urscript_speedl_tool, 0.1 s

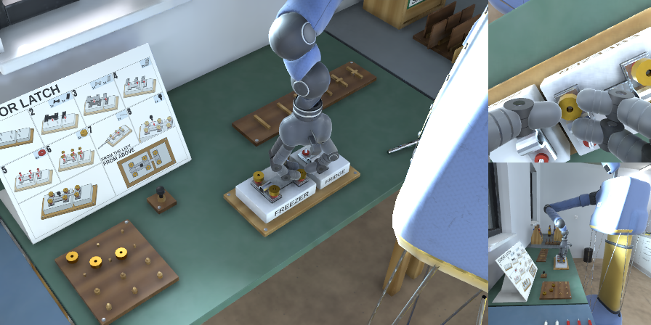R 136 1037 1007, 0 100 0, -99 0 -15, 11, tips 0 -19 159, 15 15 160, -15 13 162. Base. Camera 1111, 1 71 71, 100 -1 0

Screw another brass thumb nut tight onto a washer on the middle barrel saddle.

speedl(in_tool([0.000, 0.000, 0.000, 0.00, 0.00, 0.00]), a=5)
rq_move(231)
set_thumb([0.000, -0.020, 0.001])
set_index([0.000, 0.011, 0.001])
set_middle([0.000, 0.011, 0.001])
set_base([0.000, 0.000, 0.00])
